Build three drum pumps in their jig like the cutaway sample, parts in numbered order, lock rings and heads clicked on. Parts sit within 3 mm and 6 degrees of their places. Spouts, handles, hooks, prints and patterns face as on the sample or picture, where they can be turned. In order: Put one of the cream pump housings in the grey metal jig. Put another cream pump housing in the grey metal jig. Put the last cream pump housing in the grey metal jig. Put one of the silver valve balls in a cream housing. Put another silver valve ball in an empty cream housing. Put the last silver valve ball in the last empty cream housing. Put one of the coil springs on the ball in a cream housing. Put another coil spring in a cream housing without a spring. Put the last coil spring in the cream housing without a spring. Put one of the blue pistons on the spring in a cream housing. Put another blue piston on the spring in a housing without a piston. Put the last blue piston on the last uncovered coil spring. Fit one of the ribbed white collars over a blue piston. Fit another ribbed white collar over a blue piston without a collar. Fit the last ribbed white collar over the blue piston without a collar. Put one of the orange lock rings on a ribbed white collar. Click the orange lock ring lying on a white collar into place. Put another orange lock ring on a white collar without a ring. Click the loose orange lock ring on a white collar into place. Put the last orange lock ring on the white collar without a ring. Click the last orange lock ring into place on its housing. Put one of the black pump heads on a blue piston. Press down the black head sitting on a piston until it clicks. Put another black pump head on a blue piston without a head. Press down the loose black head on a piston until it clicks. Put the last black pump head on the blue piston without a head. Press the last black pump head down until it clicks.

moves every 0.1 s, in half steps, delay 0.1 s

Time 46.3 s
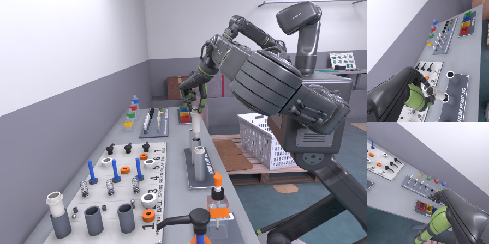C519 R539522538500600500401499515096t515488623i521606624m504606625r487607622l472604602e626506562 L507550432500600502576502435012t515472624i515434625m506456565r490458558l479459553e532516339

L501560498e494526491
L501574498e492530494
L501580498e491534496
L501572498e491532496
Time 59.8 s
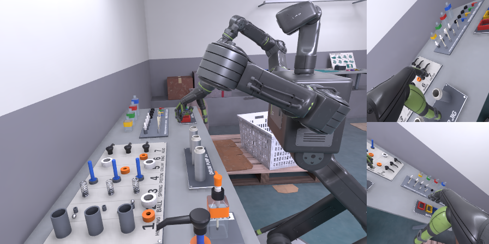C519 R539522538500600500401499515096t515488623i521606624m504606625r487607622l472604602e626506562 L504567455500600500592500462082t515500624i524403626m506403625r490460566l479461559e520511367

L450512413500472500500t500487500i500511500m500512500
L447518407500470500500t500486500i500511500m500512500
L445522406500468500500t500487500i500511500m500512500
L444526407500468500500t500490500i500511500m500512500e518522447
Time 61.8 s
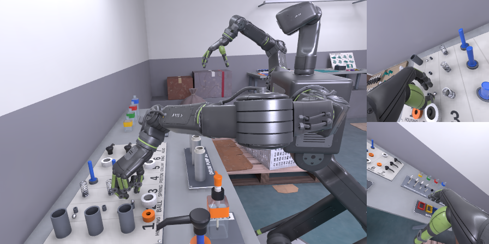C519 R539522538500600500401499515096t515488623i521606624m504606625r487607622l472604602e626506562 L457593380501600500588499548018t515470625i524437625m506437625r490460566l478461559e530531335

hold
L502498501
hold
L502498501
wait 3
L502518501
L502536501
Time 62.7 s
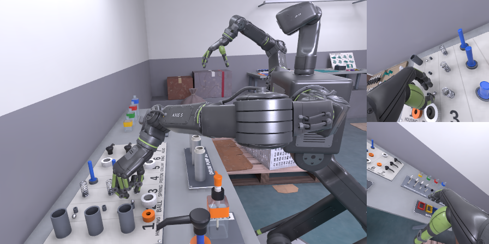C519 R539522538500600500401499515096t515488623i521606624m504606625r487607622l472604602e626506562 L457593380501600501588499548018t515470625i524437625m506437625r490460566l478461559e530531335

L502534501
L501522498
L501510498
hold
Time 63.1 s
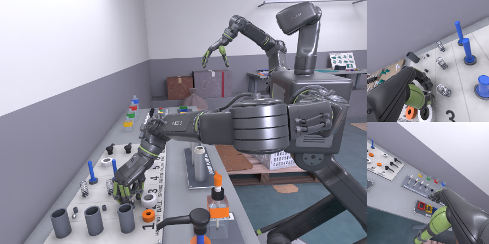C519 R539522538500600500401500515096t515488623i521606624m504606625r487607622l472604602e626506562 L457600380501600501588499548018t515470625i524437625m506437625r490460566l478461559e529534336

hold
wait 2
Lt500494500i500505500m500504500
hold
Lt500494500i499505500m500505500
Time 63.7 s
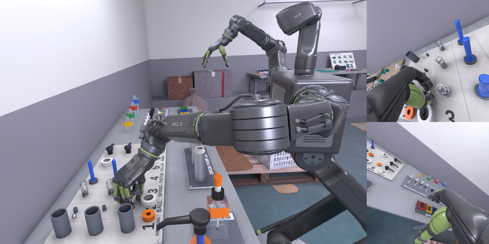C519 R539522538500600500401499515096t515488623i521606624m504606625r487607622l472604602e626506562 L457600380501600501588499548012t515467625i524440625m506440625r490460566l478461559e529534336

Lt500494500i499505500m500505500
L501500498t500494499i500505500m500505500
Lt500495499i500505500m500501500
Lm500501500
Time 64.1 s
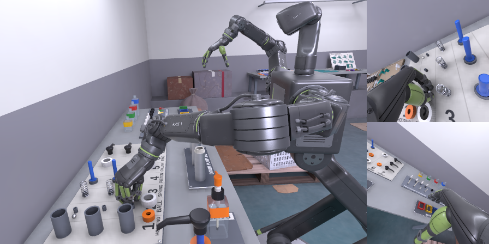C519 R539522538500600500401499515096t515488623i521606624m504606625r487607622l472604602e626506562 L457600380501600501588499548004t515463625i524445626m506443626r490460566l478461559e529533336

Lt500493498i499501499m500503498r500500499l501500499
Lm500504498r500500497l501500498
Ll501500497
Lm500503499r500500497
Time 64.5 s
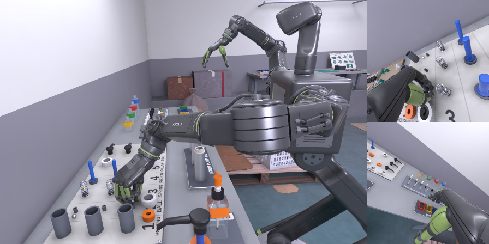C519 R539522538500600500401499515096t515488623i521606624m504606625r487607622l472604602e626506562 L457600380501600501588499548004t515463625i523445625m506443626r490460564l479461558e529534336

hold
Lr500499498l500499499
hold
hold
L509482504500504500500
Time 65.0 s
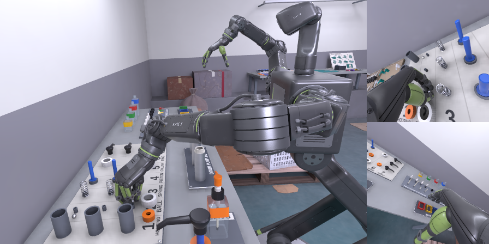C519 R539522538500600500401499515096t515488623i521606624m504606625r487607622l472604602e626506562 L457600380501600501588499548004t515463625i523445625m507443626r491459561l479460556e529534336

L522462510500512500500
L542448523500522500500e523478480
L561444534500530500500e534474470
L569446537500536500500
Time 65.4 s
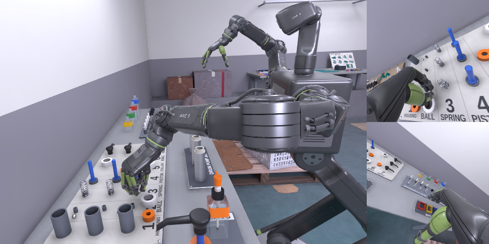C519 R539522538500600500401500515096t515488623i521606624m504606625r487607622l472604602e626506562 L466591385501600500594499534004t515462625i523445625m507442626r491459561l479460556e534529331

L572452536500538500500
L569456537500536500500
L569460537501536498500
L570460540501536498500
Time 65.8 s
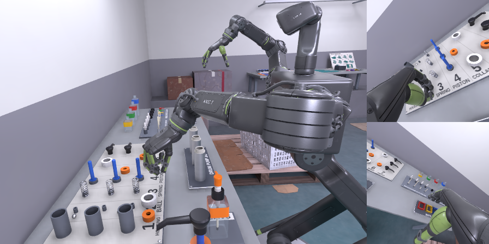C519 R539522538500600500401499515096t515488623i521606624m504606625r487607622l472604602e626506562 L481581393500600500600500507004t515462625i523445625m507442626r491459561l479460556e541528326

L570462540501536498500
L569462537501536498500e523488487
L569466537500536500500e521488487
L569470537500536500500e516490491
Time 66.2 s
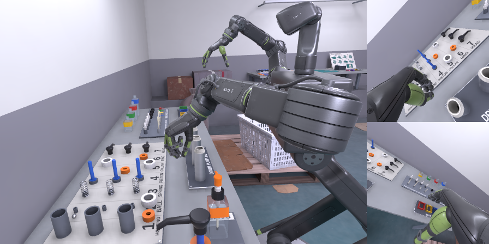C519 R539522538500600500401499515096t515488623i521606624m504606625r487607622l472604602e626506562 L497573401500600499598500479004t515462625i523445625m507442626r491459561l479460556e546526323

L563476535501534498500t500495499m500504498l500500499e512494493
L549490528501526498500e507496497
L534504518501518498500
L516506508
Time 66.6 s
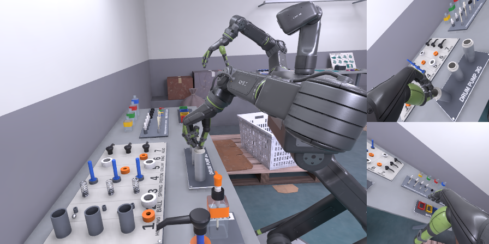C519 R540522538499600500401499515096t515488623i521606624m504606625r487607622l472604602e626506562 L508571407500600499592500460004t515463625i523445625m507443626r491459561l479460555e547525322

hold
hold
hold
hold
hold
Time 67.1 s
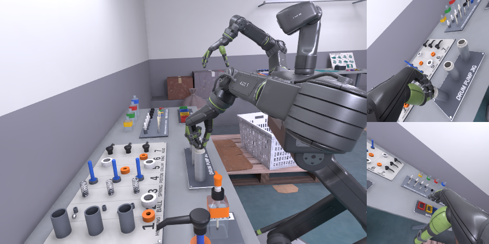C519 R539522538499600500401499515096t515488623i521606624m504606625r487607622l472604602e626506562 L509571408500600500591500459004t515463625i523445625m507443626r491459561l479460555e547525322

L498500499
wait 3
Lt500497499i500501500m500502499
Lt500499500i500501500m500501500
Lt500502500i500498500m500498500
Lt500504500i500495500m500496500
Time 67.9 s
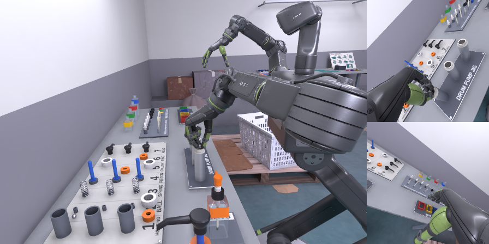C519 R539522538499600500401499515096t515488623i521606624m504606625r487607622l472604602e626506562 L509571408500600500591500459006t515464625i524445625m507442626r491459561l479460555e547525322

Lt500509499i500491499m500492499r500500501l500500501
Lt500507499i500493500m500494500r500500502l500501502
Lt500504499m500498500r500501503l500501504
Lr500501503l501501503
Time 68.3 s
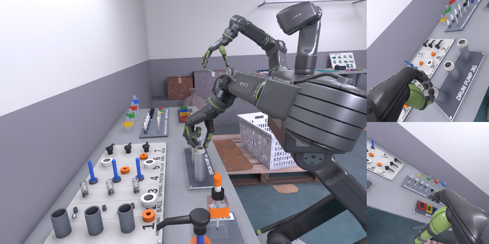C519 R539522538499600500401499515096t515488623i521606624m504606625r487607622l472604602e626506562 L509571408500600500591500459020t515471624i524437625m507435626r491459563l478461557e547525322

Lt500499500l500500502
Lr499500502l500500501
hold
hold
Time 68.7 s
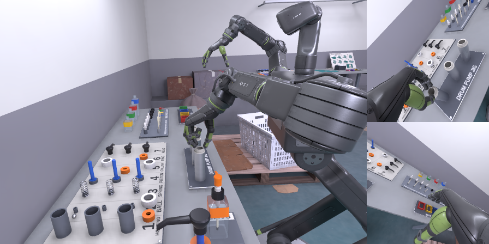C519 R539522538499600500401499515096t515488623i521606624m504606625r487607622l472604602e626506562 L509571408500600500591500459019t515470624i524436625m507436625r490460566l478461559e547525322

L496488495
L486468488500498500500
L465462477500490500500
L439472459500482500500
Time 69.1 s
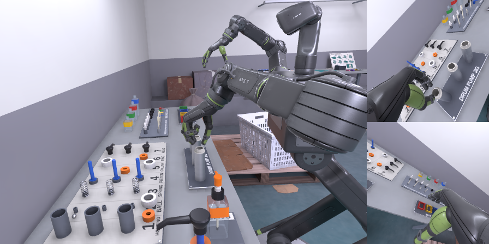C519 R540522538499600500401499515096t515488623i521606624m504606625r487607622l472604602e626506562 L505566405500600500593500462019t515470624i524436625m507436625r490460566l478461559e548525321

L419490445500478500500
L413508439500476500500
L411518438500476500500e498506499
L413524439500476500500
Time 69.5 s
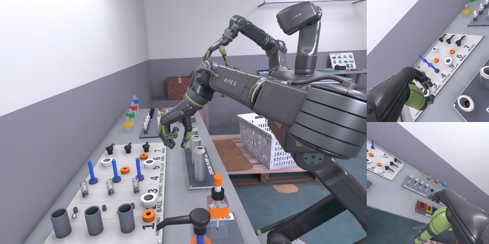C519 R539522538499600500401499515096t515488623i521606624m504606625r487607622l472604602e626506562 L486567393501600500598499479019t515470624i524436625m507436625r490460566l478461559e548527321

L415530443499476502500
L417538444499476502500
L417544444499476502500
L420548447499478502500
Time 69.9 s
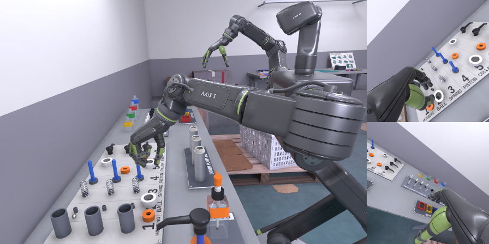C519 R539522538499600500401499515096t515488623i521606624m504606625r487607622l472604602e626506562 L467575380501600500600499497019t515470624i524436625m507436625r490460566l478461559e544529323

L425554450500480500500
L429562452500480500500
L445564463499484502500e473514518
L467558478499490502500e481510514
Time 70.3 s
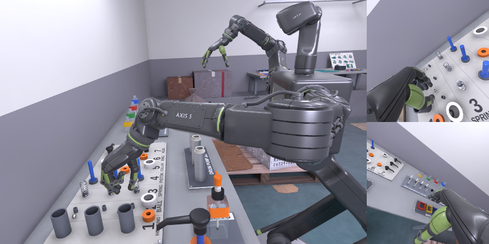C519 R539522538500600501401499515096t515488623i521606624m504606625r487607622l472604602e626506562 L452588370502600500599498511019t515470624i524436625m507436625r490460566l478461559e538532327

L485540490
L498518496
hold
L502498501
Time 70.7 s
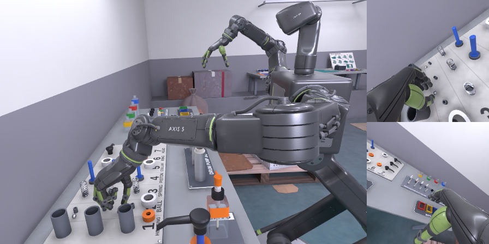C519 R539522538500600500401499515096t515488623i521606624m504606625r487607622l472604602e626506562 L450593369501600500599499513019t515470624i524436625m507436625r490460566l478461559e537533328

hold
L502508501
L502524504
L503532502
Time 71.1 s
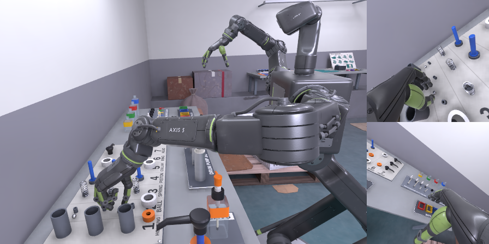C519 R539522538500600500401499515096t515488623i521606624m504606625r487607622l472604602e626506562 L450596369501600500599499513019t515470624i524436625m507436625r490460566l478461559e536534328

L502526501
L502514501
hold
hold
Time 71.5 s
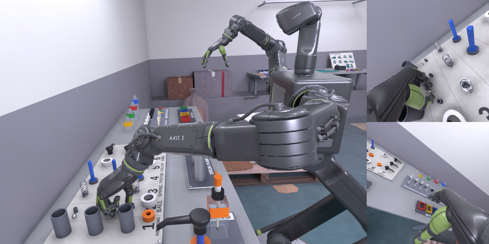C519 R539522538500600500401499515096t515488623i521606624m504606625r487607622l472604602e626506562 L450600369501600500599499513019t515470624i524436625m507436625r490460566l478461559e536536328

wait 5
L502500497t500495500i500505500m500506500
hold
Lt500495500i500505500m499506500
Lt500496500i500505500m499506500
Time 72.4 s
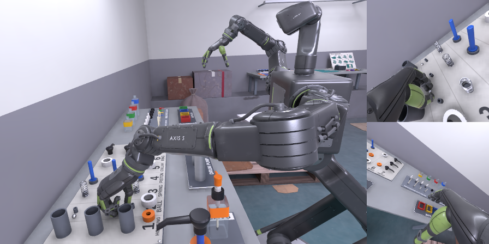C519 R539522538500600500401499515096t515488623i521606624m504606625r487607622l472604602e626506562 L451600369501600500599499513009t515465624i524441625m507442626r490460566l478461559e536536328

Lt500496500i500505500m500506500
Lt500496500i500506500m500506500
Lt500498499i500502499m500501499
Lt500495498i499502499m500501498r500500498l501500499
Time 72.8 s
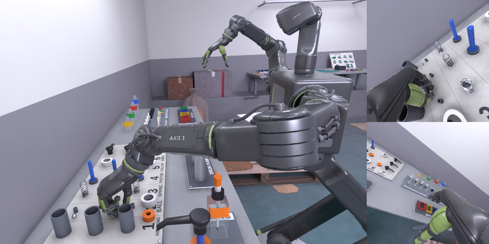C519 R539522538500600500401499515096t515488623i521606624m504606625r487607622l472604602e626506562 L451600369501600500599499513004t515464625i524444626m506446626r490460566l478461559e536536328

Lr500500497l501499498
Ll501500497
L501496498r500500497
L503472499t501496499r500499498l500500498
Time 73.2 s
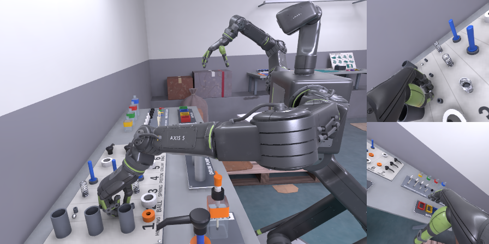C519 R539522538500600500401499515096t515488623i521606624m504606625r487607622l472604602e626506562 L451600369501600500599499513004t515464624i524443626m507445625r490460563l479461557e536536328

L503442502
L507412507e508468498
L513396513500502500500e510462499
L520390523500506500500e509464501
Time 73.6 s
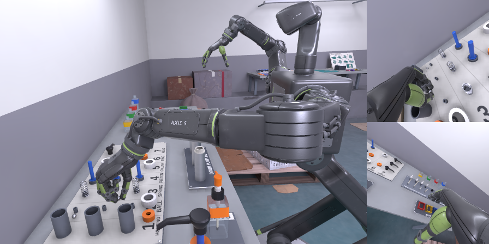C519 R539522538500600501401500515096t515488623i521606624m504606625r487607622l472604602e626506562 L452583370501600500599499512004t515464624i524443626m507446625r490459561l479460556e538530327

L529396532500508500500e508466503
L535400541500510500500e511464502
L541408547500512500500
L549416557500514500500
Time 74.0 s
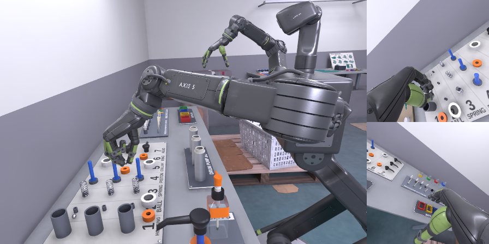C519 R539522538500600500401500515096t515488623i521606624m504606625r487607622l472604602e626506562 L460562379500600500600500505004t515464624i524443626m507446625r490459561l479460556e540523328

L554424563500516500500
L558434568500518500500
L563442571501518498500
L567454576501520498500e502466516
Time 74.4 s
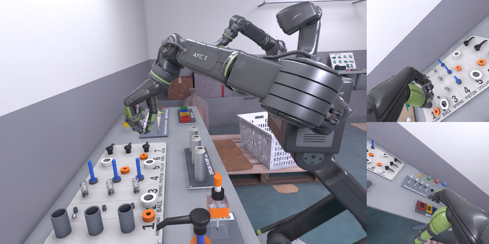C519 R539522538500600500401500515096t515488623i521606624m504606625r487607622l472604602e626506562 L473547394500600500600500492004t515464624i524443626m507446625r490459561l479460556e541517330

L570466578500520500500
L572480580500520500500
L572494582501520498500
L571510581501520498500
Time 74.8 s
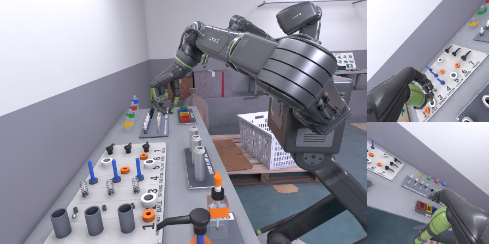C519 R539522538500600500401499515096t515488623i521606624m504606625r487607622l472604602e626506562 L489542411500600499597500477004t515464624i524443626m507446625r490459561l479460556e539511335

L569526580502520501500e485482526
L565548572502520501500e482488527
L557566562500518500500e477498528
L543584548501512498500e471512526
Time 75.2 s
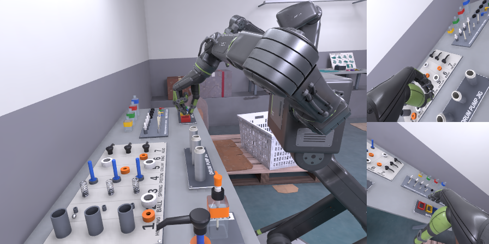C519 R539522538499600500401499515096t515488623i521606624m504606625r487607622l472604602e626506562 L503553427499600499593500463004t515464624i524443626m507446625r490459561l479460556e535508341

L529592532501508498500e468520522
L518582517e474524514
L507562504e481524507
L503534499e490514501
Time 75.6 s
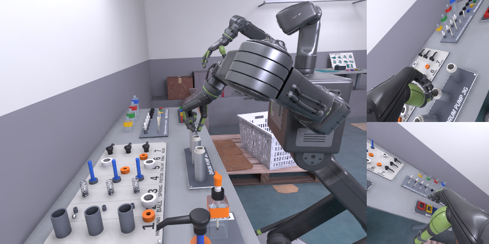C519 R539522538500600500401500515096t515488623i521606624m504606625r487607622l472604602e626506562 L507570432500600500591500460004t515464624i524443626m507446625r490459561l479460556e529513345

L501508498502502501500
hold
L499498497500500500500
Lt500497499i500502499m500501500r500500499
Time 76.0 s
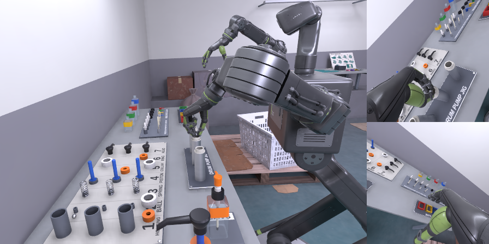C519 R539522538500600500401499515096t515488623i521606624m504606625r487607622l472604602e626506562 L507572432500600500591500459004t515464624i524443626m507446625r490459561l479460556e529513345

Lt500499500i500501500r500500499
Lt500501500i500499500m500499500r500500501
Lt500503500i500497500m500497500r500500501
Lt500505500i500495500m500494500
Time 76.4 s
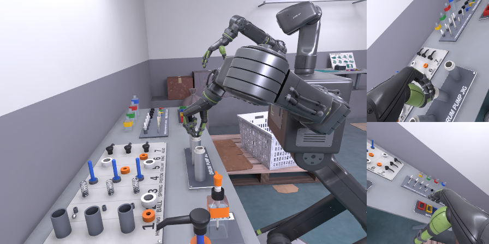C519 R539522538500600500401499515096t515488623i521606624m504606625r487607622l472604602e626506562 L507572432500600500591500459007t515465624i524442626m507444625r490459562l479460555e529513345

Lt500506500i500493500m500492500r500500502l500500502
Lt500503500i500495500
Li500498500r500500502
Lr500500502l500500502
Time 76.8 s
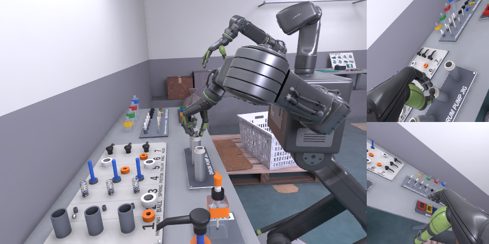C519 R539522538500600500401499515096t515488623i521606624m504606625r487607622l472604602e626506562 L507571432500600500591500459019t515470624i524436626m507437625r490459564l478461558e529513345

Lr500500502
hold
Lr500500501l501500501
L499494497
L493474493500498500500
L481454482499496502500
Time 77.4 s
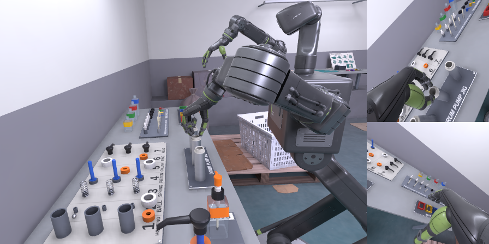C519 R539522538500600500401499515096t515488623i521606624m504606625r487607622l472604602e626506562 L507569432500600500591500460018t515470624i524436626m507436625r490459566l479461559e530513344

L457452464496494502500
L433462445494492501500
L420480437493490503500
L414494430492488504500e513512477
